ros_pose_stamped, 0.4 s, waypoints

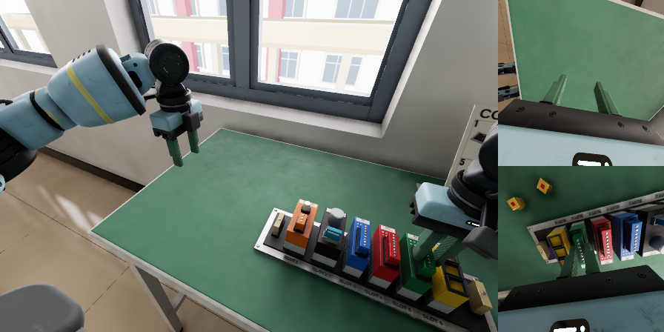R 517 -149 113, 0 1 -100, 2 100 1, 14. L 549 359 148, 1 0 -100, 100 -1 1, 53. Base. Camera 218 37 439, 73 34 -60, 42 -91 0
right_pose: {position: {x: 0.5169, y: -0.1492, z: 0.1133}, orientation: {x: 0.010, y: 1.000, z: 0.004, w: 0.002}}
right_gripper: {position: 0.0138}
left_pose: {position: {x: 0.5493, y: 0.3590, z: 0.1475}, orientation: {x: 0.710, y: 0.704, z: 0.002, w: 0.002}}
left_gripper: {position: 0.0529}
base: {forward: 0.0000, left: 0.0000, turn_left: 0.000}

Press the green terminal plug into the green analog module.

right_pose: {position: {x: 0.5175, y: -0.1495, z: 0.0978}, orientation: {x: 0.010, y: 1.000, z: 0.003, w: 0.000}}
right_gripper: {position: 0.0000}
left_pose: {position: {x: 0.5498, y: 0.3587, z: 0.1474}, orientation: {x: 0.710, y: 0.704, z: 0.002, w: 0.002}}
